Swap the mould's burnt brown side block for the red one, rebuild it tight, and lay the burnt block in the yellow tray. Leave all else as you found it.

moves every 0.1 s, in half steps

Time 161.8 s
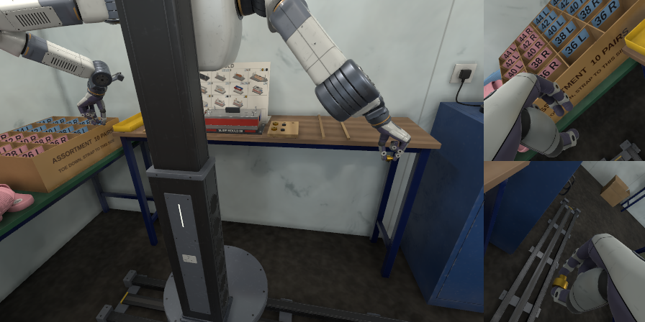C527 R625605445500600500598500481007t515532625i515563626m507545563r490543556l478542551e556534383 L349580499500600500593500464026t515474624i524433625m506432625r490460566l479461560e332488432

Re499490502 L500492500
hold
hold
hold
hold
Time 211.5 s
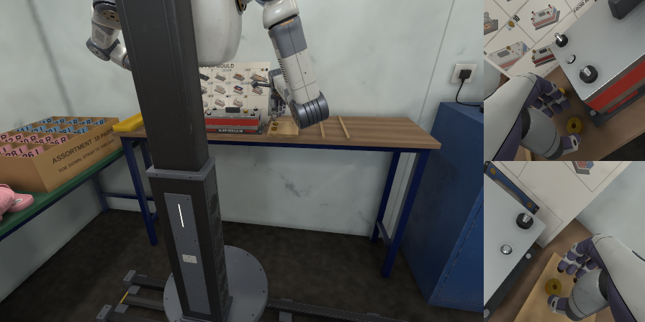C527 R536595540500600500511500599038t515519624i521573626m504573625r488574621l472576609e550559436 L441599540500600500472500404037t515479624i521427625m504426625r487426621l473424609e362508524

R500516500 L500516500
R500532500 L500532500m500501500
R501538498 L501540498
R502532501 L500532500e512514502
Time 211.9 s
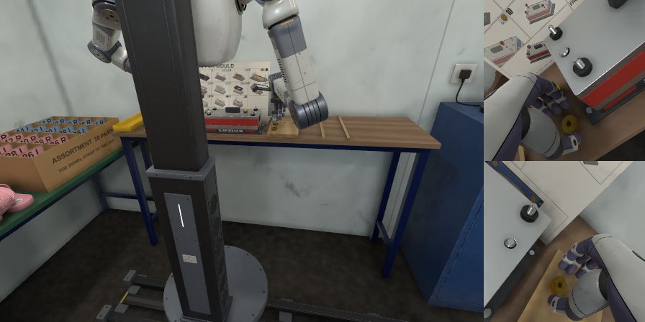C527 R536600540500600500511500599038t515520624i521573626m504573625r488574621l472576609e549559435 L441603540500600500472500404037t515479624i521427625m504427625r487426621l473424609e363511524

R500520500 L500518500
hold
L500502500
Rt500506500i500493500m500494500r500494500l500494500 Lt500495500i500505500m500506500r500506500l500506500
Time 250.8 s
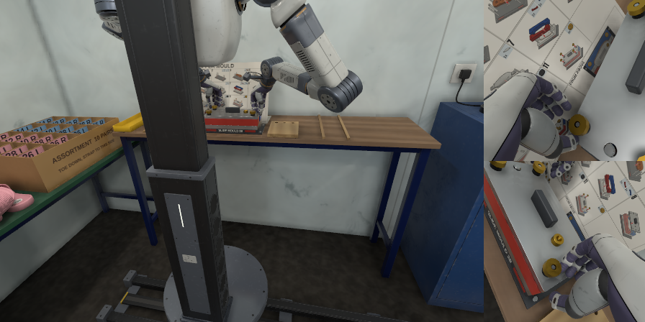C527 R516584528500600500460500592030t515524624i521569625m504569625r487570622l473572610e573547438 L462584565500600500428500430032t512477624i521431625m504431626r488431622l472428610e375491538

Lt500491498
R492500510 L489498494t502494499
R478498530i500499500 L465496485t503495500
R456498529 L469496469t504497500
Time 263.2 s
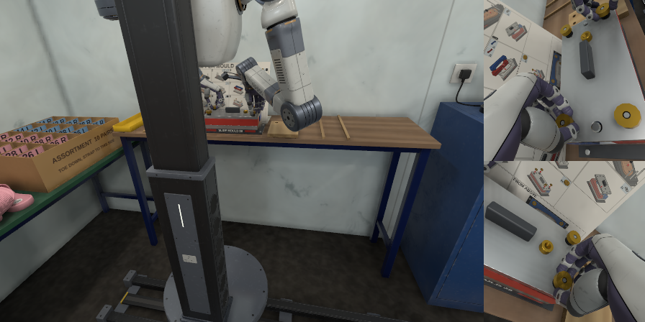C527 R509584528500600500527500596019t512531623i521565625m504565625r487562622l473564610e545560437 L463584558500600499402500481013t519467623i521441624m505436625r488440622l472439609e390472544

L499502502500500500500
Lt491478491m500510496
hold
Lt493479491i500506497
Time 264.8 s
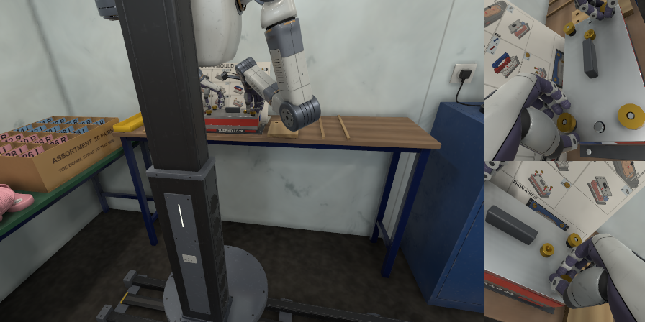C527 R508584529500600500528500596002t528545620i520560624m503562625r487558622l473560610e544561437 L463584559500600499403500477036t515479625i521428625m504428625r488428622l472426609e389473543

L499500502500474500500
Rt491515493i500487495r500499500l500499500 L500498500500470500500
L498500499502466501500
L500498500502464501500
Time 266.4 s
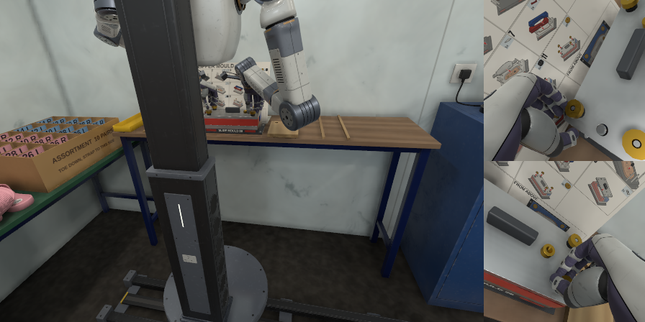C527 R508584529500600500528500596000t526546620i521557624m503563626r488557622l473559610e544560437 L458584560500600501429500430030t515474624i519426626m504431625r488430622l472428609e368496533

Rt493515493i500488496m501490496r500499500l500499500 L565500426
L561500448i502508498
L545500499i501503499e540506519
L512500549r501506499e522482516
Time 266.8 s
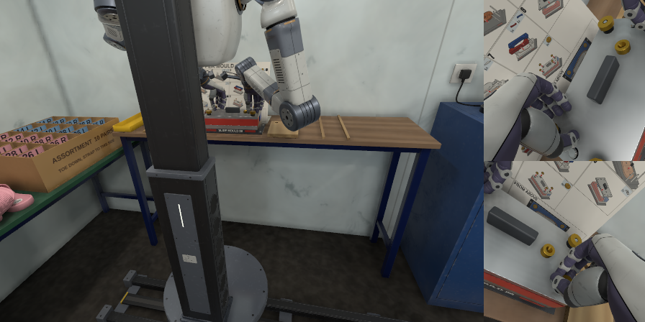C527 R508584529500600500527500596000t527547620i522557624m503563626r488556622l473558610e544560437 L469584555500600500428500430029t515475624i521432625m504431625r488429622l472428609e375500535

Rt492512495i498490497m501490497r500499500l500499500 L473500573i500499500r500502500e495468507
Rt492510496i498491497 L447500557
Rt492510496i499492497r500499500l500499500 L434498525t496499500
Rt491507498i500493498m501491497r500498500l500498500 L449498494t491498500
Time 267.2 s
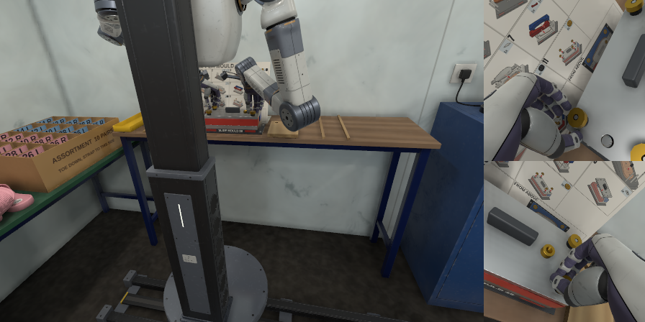C527 R508584529500600500527500596000t526546621i521557625m503563626r488555622l473557610e544561437 L459584563500600500428500430031t517477624i521431625m504431625r488431622l472428609e371495535

Rt491503499i500494498m501492497 L497500454t494497500
Rt490501500i499496499 L540500436t498499500r500499500
Rt490499500i499498499m501494498 L565500426
Rt490497501i500499500 L561500450i501508499e541524515
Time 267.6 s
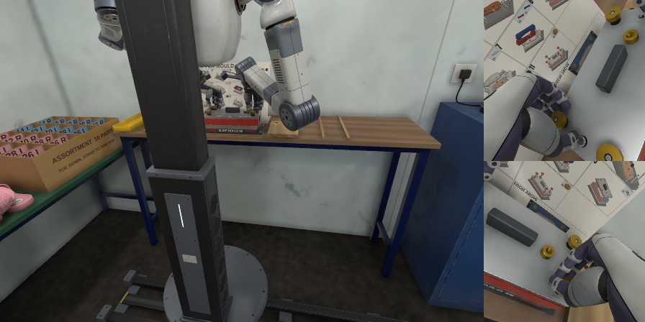C527 R508584529499600500528500596001t526544622i521556625m503562626r488553622l473555610e544561437 L465584554500600500428500430032t514476624i521430625m504428626r487426623l472428609e371500533

Rt490497501i500500499m501495499 L542500501i500503500e540504519
Ri500499500 L511500540500494500500i500501500r501505499e521488514
L475498544500482500500
Rt490499501 L460498524500476500500r500501500
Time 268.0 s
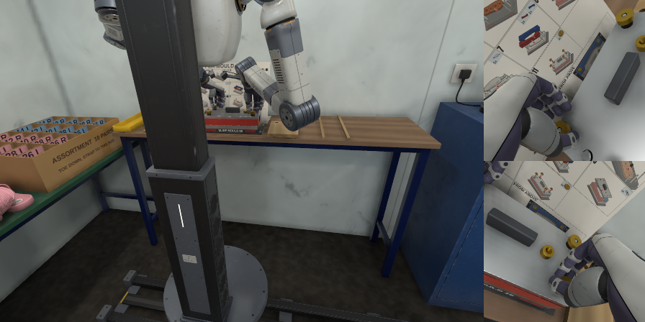C527 R508584529499600500528500596002t526543622i521557625m504562627r488553622l473555610e544561437 L465584559500600499434500425030t515476624i521431625m504431625r488431622l472428609e375499536

Rt490498501 L470498506i500499500
Rt490497501i499500500
Rt490496501m500495498
Rt490495501i500501500 Lt500489500i500510500m500510500r500511500l500511500
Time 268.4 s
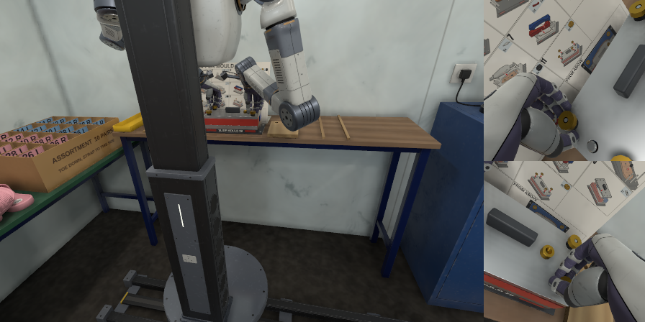C527 R508584529499600500528500596002t525542622i521557625m503563627r488553622l473555610e544561438 L463584560500600500437500422029t515475624i521431625m504431625r488431622l472428609e372500534

Lt501494499i500502500m500501500r500505500l500506500
Lt501500500i500502500m500502500r500503500
Rt490496501 Lt501493498i499504499m500502499r500504500l501504500
Rt490498501i500499500m501495498 Lt501482495i499511497m500506498
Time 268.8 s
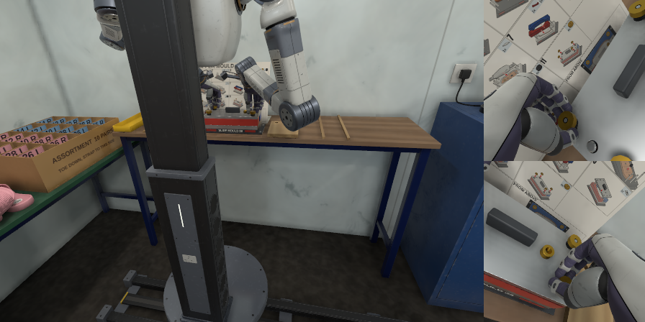C527 R508584529499600500528500596005t525540623i521558625m503563627r488553622l473555610e544561438 L463584560500600500437500422021t515472624i521435625m504435625r488439622l473437609e372500534

Rt491499500i500498499 Lt503472490i499515495m500508497l500504500
Rt491500500 L503498499500506500500t503471489i499516495m500508497
Rt491499500 L502498501500520500500
Rt491501500i499498499m501494498 L502498501500534500500t503474490
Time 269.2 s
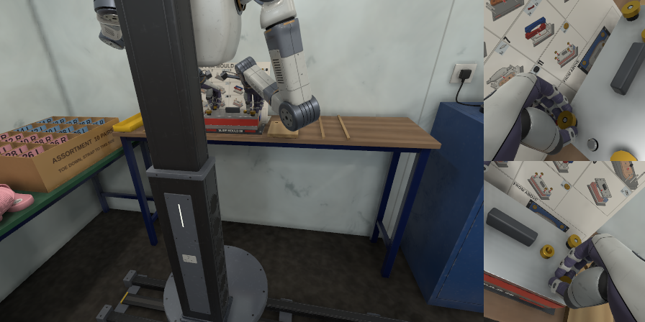C527 R508584529500600500528500596004t525541623i521558625m504563627r488553622l473555610e544561437 L462584559500600499430500428018t516469624i521435625m503436625r488441622l472439609e372499534

Rt491504499i499496499m501493497 L502498501500540500500
Rt491505498 L504500499500542500500t501474490
L504500499500542500500
Rt491503499 L504498499500542500500t497474490e532442524
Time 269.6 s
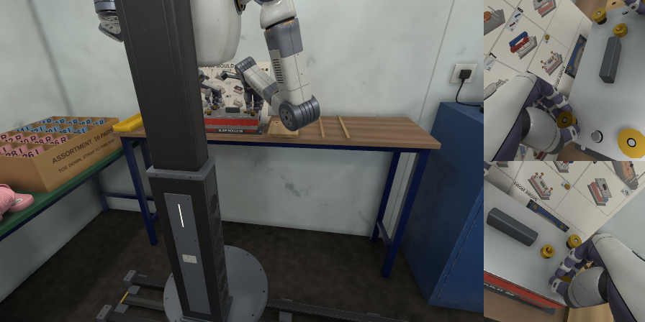C527 R508584529500600500528500596003t525542622i521558625m504563627r488553622l473555610e544561437 L462584559500600499413500450017t519469624i520436625m503437625r488441622l472439609e373492536

L504498499500542500500
L504498499500540500500
Re503500499 L505498504503536499500t494475490e572422530
Rt491502500 L505498504503532499500
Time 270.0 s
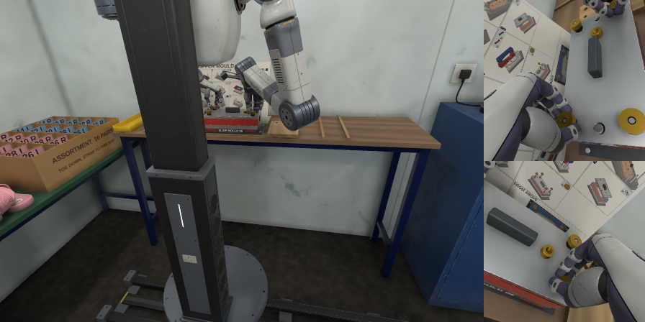C527 R508584529500600500528500596004t525542622i521558625m504563627r488553622l473555610e544560437 L463584559501600500404501474016t522468624i520436625m503438624r488441622l472439609e382478542

Ri500497499 L502498501500522500500
Rm500493498 L502498501499512502500t490475490
Rt491500500i500498499m500494498
Rt491499500 Lt489475490m502506498
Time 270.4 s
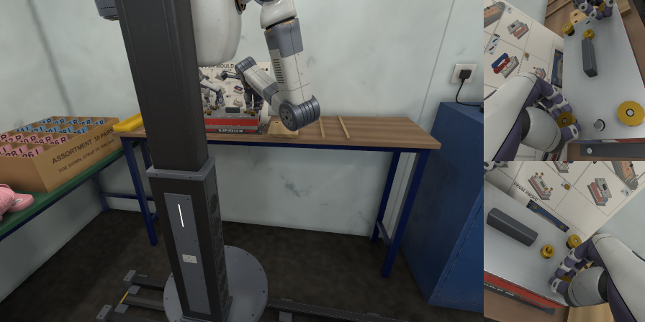C527 R508584529500600500528500596004t525541623i521558625m503563627r488553622l473555610e544561437 L462584559500600500402500480016t522468624i520436625m503438624r488441622l472439609e390472544

Rt491498500i500499500
R505502498t490497501i500499500m501495498 Lt493485495i501510497m501504499
R499496504 Lt499497499i500502499m499501499
R492488505t491497501i499500500r500501500l500501500 Lt500502500i500498500m499499500r500498500l500498500
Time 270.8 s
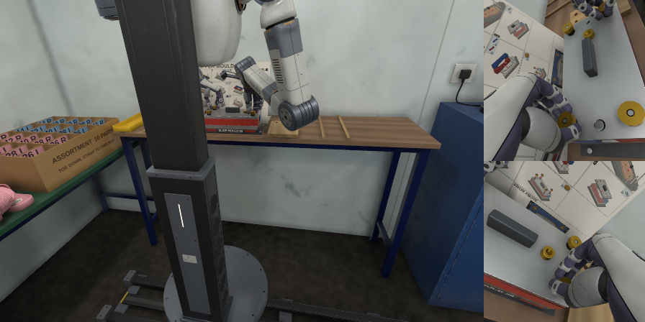C527 R507583530500600500528500596006t522539624i521557625m504563627r488553622l473555610e543561438 L463584559500600500402500480018t522470624i520435625m503437625r488441622l472439609e390472544

R492482505t492493500i500505500m500500498r500507500l499507500 Lt500503500i499496500m499496500r500496500l500496500
R492476504t494487500i500511500m500506499r499514500l499513500 Lt498507500i500492500m500492500r500488500l500490500
R495474502t496486500i500513500m500510499r500516500l500512500 Lt495508500i500494500r500488500l500490500
R496472501m500508500l500509500 Lt493507500i501497500m501495500l500491500
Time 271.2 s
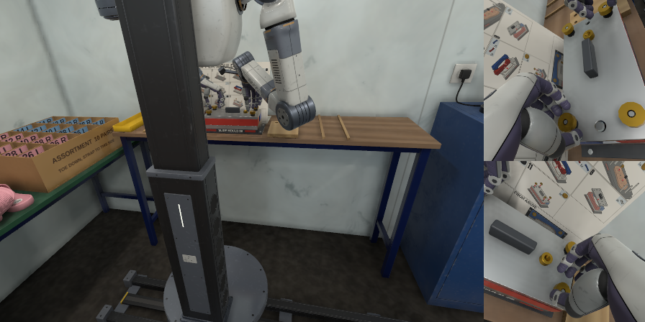C527 R506579530500600500528500596029t515525624i521569625m504569625r487569622l472568610e541561441 L463584559500600500402500481033t519477624i520428625m503430625r488429622l472428610e391471544

R498474499r501506500l501508499 Lt495503500
R499476497 L499498502500496500500t497500500l500498500
R501482498l500503500 L500488500500490500500
R503486497 L501478498501480498500e454518487
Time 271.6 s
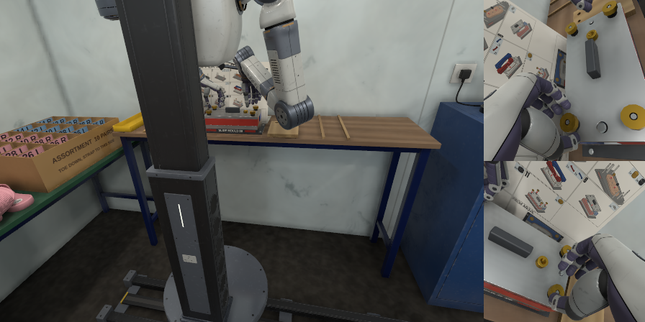C527 R506574530500600500528500596034t515522624i521572625m504571625r488572622l473575609e541561443 L463583560500600500403500477035t515479624i521428625m504428625r488428622l472425610e389472543

R505488498 L499470497501470498500e429530478
R508488496t500490500i500509500m500510500r500509500l500509500 L494466500501462498500t500502500i500498500m500497500r500498500l500498500
R512486496t500478500i500521500m500522500r500518500l500517499 L482466502501460498500
R517486494t500469499i500531499m500530500r500527501l500524495 L466472505501460498500i500498500
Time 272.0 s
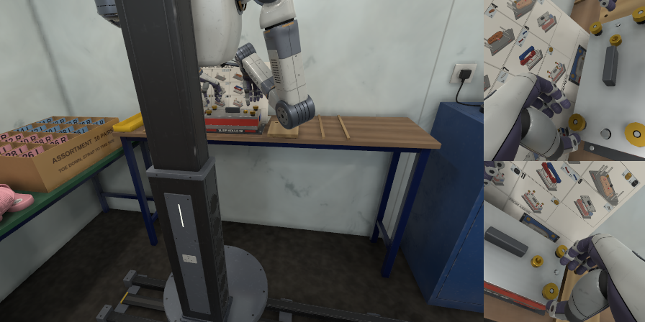C527 R508572529500600500528500596065t515507625i521587626m504587626r488586622l472589609e541561443 L461576560501600501412502453039t515480624i521426625m503426625r488426622l472424610e374479538

R520488492t500476499i500524499m500524500r500522499l500517494 L447484506503460499500
R523488489t500487498r500514499l500510495 L431494509503458499500
R526490488r500507499l500507496 L423500508503458499500
R528490489 L422500510503460497500
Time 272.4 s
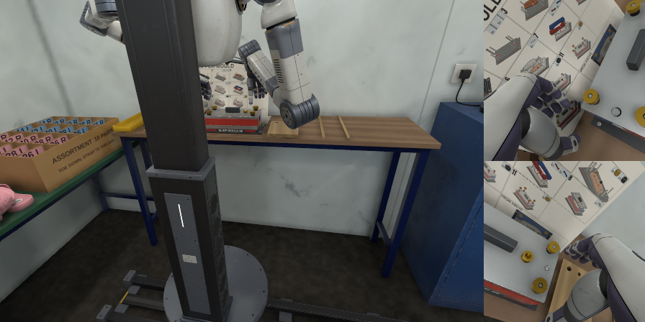C527 R513570527500600500528500596096t515488623i521604625m504606625r488606622l473601604e544560442 L447575561502600503429503430040t515480624i521426625m503425625r488426622l472424610e360486529

R529492489l499504498 L423500508503460499500e444516450
R532492488r500501500 L422500510503460499500e453510453
R532490488 L426500511503460499500e460506458
R532490488 L426504511503458499500e465504462
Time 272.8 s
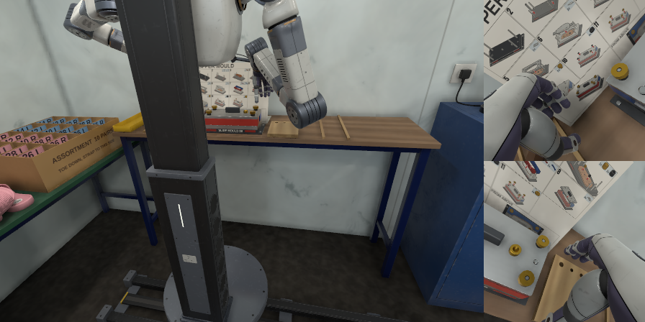C527 R519568525500600500528500596096t515488623i521604625m504606625r488607622l472604602e549559439 L432575564502600505451506413040t515480624i521426625m503425625r488426622l472424610e349488519

R530490488 L428506516503458499500e472506466
R529492489 L430510522503460499500
R529492489 L437514528502460501500
R527492491 L441520534502458501500
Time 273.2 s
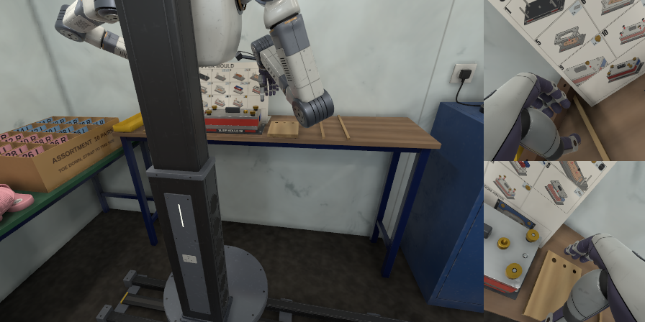C527 R524566523500600500528500596096t515488623i521604625m504606625r488607622l472604602e553557436 L418577568501600507477507403040t515480624i521426625m503425625r488426622l472424610e345490513

R524492492 L444524543502458501500
R522494491 L445530552502460501500
R522494493 L451536559504460501500
R517494494 L455538565504460501500e530520530
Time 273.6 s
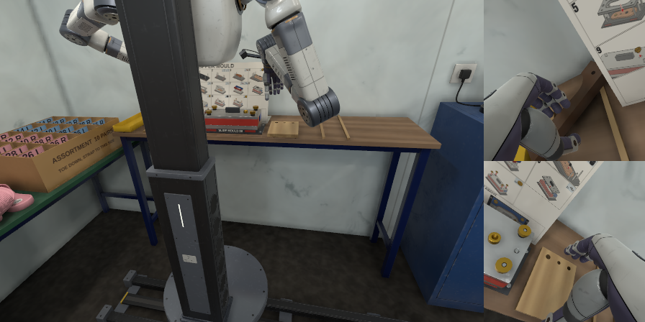C527 R529564521500600500528500596096t515488623i521604625m504606625r488607622l472604602e556556433 L408583579499600509506509401040t515480624i521426625m503425625r488426622l472424610e346493515

R515496495e517492494 L461540567504460501500e536520535
R512498496 L467538562502464501500
R510498497 L476532549502472501500
R508498496 L484520532502482501500
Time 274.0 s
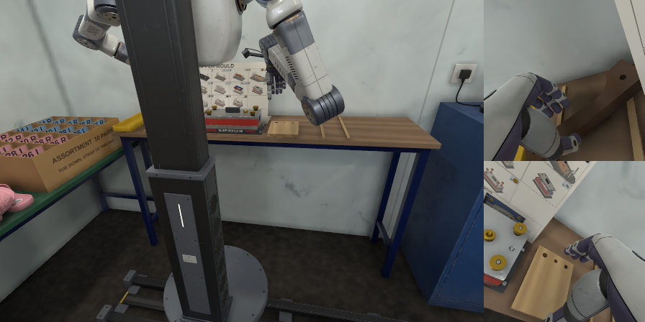C527 R531564520500600500528500596096t515488623i521604625m504606625r488607622l472604602e559555432 L401590590496599509528510404040t515480624i521426625m503425625r488426622l472424610e353498521

L492508516
L496502505
hold
L500500500500500500500
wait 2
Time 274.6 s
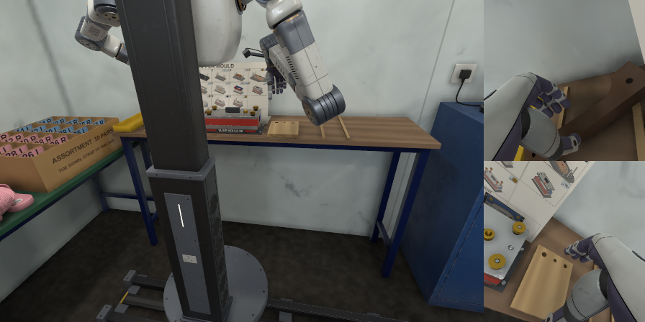C527 R531564520500600500528500596096t515488623i521604625m504606625r488607622l472604602e559554432 L401591592496599510530510405040t515480624i521426625m503425625r488426622l472424610e354499522

R502498501
R503498499
hold
hold
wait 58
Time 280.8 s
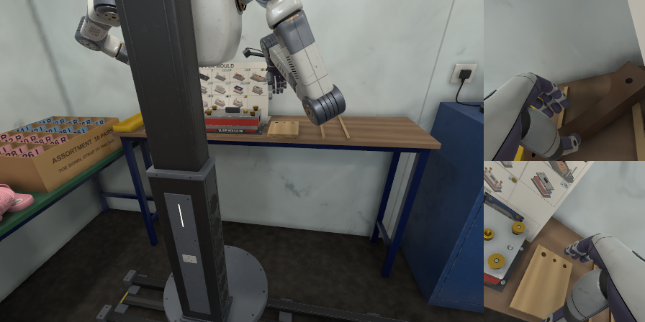C527 R532564520500600500528500596096t515488623i521604625m504606625r488607622l472604602e559554431 L401591592496599510530510405040t515480624i521426625m503425625r488426622l472424610e354499522

L500514500500498500500
L502528501
L503540499499498502500
R502500501 L502540501
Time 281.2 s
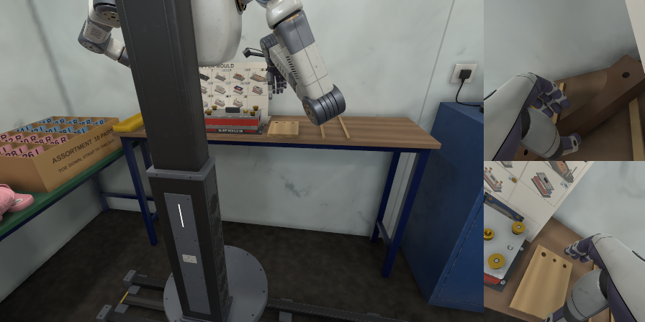C527 R532564520500600500528500596096t515488623i521604625m504606625r488607622l472604602e559554431 L401596591495599509531510405040t515480624i521426625m503425625r488426622l472424610e356501522

L500536500
L500524500
L500514500e507502505
L500504500
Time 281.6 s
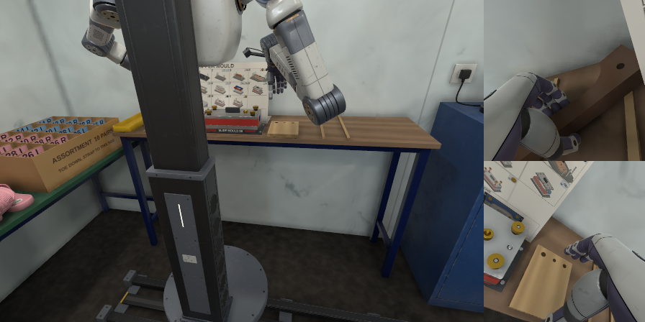C527 R532564520500600500528500596096t515488623i521604625m504606625r488607622l472604602e560554431 L401601591495599509531510405040t515480624i521426625m503425625r488426622l472424610e359504523

hold
Lt500494500i500506500m501505500r500507500l500505500
Lt500488500i500512500m501511500r500513500l500511500
Lt500489500i500512500m500511500r500513499l500511500
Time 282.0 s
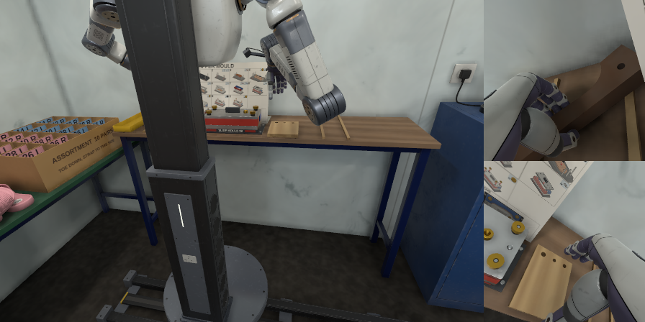C527 R532564520500600500528500596096t515488623i521604625m504606625r488607622l472604602e560554431 L401601592495599510531511406025t515473624i521433626m504432625r487433623l472431610e359504524

Lt500490500i500502500m500511500r500501499l500511500
Lt500495499i500503499m500499500r500503499l500503500
Lt502483494i499509497m500501498r500504499
Lt503473489i499516494m500505496r501505499
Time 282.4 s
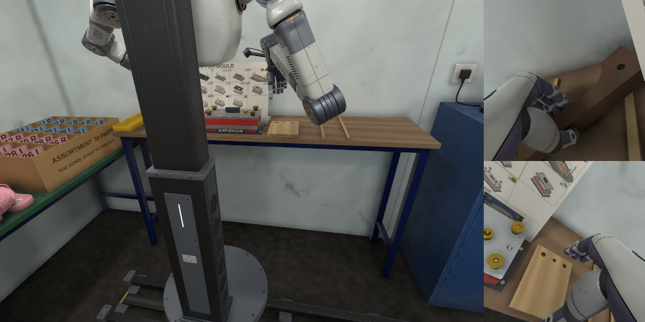C527 R532564520500600500528500596096t515488623i521604625m504606625r488607622l472604602e560554431 L401601592495599509531510405023t515471624i521434626m504433625r487434622l472437610e359504523

Lt503471488i499518494m500508497r501506498
L500498500t503471488i500519494m500509497l500502500
L500484500
L500470500t502471489
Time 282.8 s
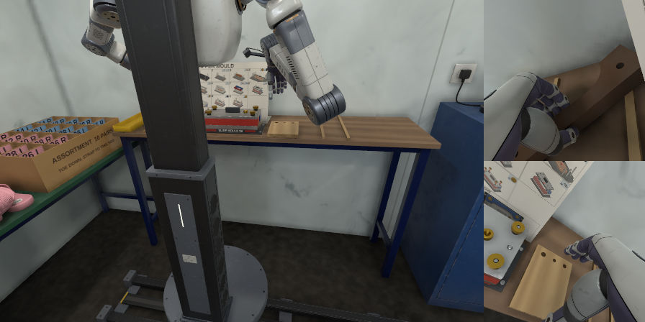C527 R532564520500600500528500596096t515488623i521604625m504606625r488607622l472604602e560554431 L401600591495599509531510405022t516471624i522434626m504434625r488435622l472438610e358504523

L498458499m501508497
L496452492
L492448482
L487450478
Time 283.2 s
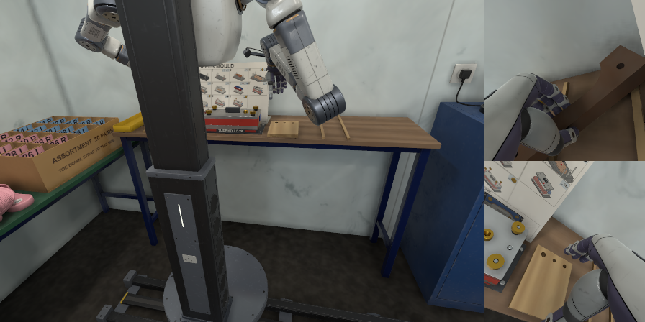C527 R532564520500600500528500596096t515488623i521604625m504606625r488607622l472604602e560554431 L399592589495599509531510405022t516471624i522434626m504434625r488435622l472438610e354500521

L485458476
L487468478
L492478487
Le496492499
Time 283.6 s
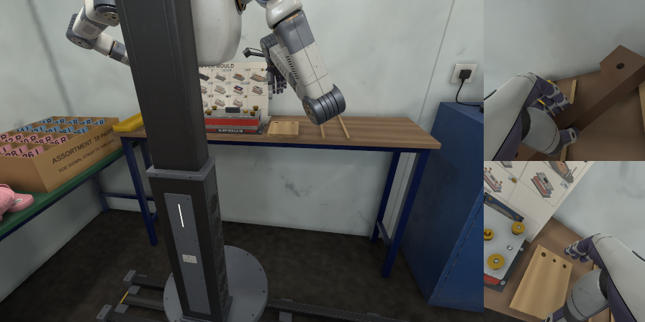C527 R532564520500600500528500596096t515488623i521604625m504606625r488607622l472604602e560554431 L397587586495599509531510405022t516471624i522434626m504434625r488435622l472438610e349497517

L503494499
hold
hold
Lt500470488r500504499
